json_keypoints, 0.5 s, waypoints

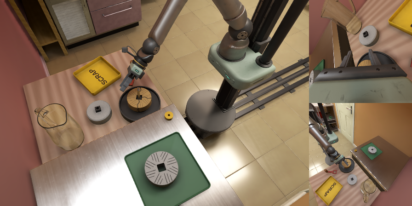R 707 0 152, 78 20 -59, -24 -78 -58, 50. Base. Camera 858 595 944, -25 -48 -84, -88 48 0
{"arm": {"points": [613.5, -23.7, 223.4, 715.8, 27.0, 172.6, 698.7, -27.5, 132.0]}, "base": [0.0, 0.0, 0.000]}

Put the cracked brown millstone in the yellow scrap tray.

{"arm": {"points": [539.7, -40.7, 203.8, 648.0, 16.8, 179.8, 630.6, -17.5, 121.2]}}
